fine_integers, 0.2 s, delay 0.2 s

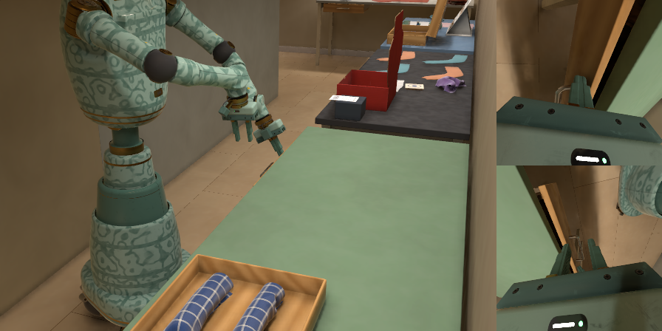R 475 -34 894, 9 16 -98, -100 -1 -9, 33. L 535 216 753, 50 -2 -86, 86 -2 51, 0. Base. Camera 1078 -1699 1512, -31 87 -38, 94 33 0
47538,-3359,89362,-21100,20832,758,3294,53493,21631,75290,19390,18946,5029,0,0,0,0

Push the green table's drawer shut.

47586,-3335,89326,-21104,20837,760,3294,54787,22121,75429,19228,18908,5334,0,-2,2,1
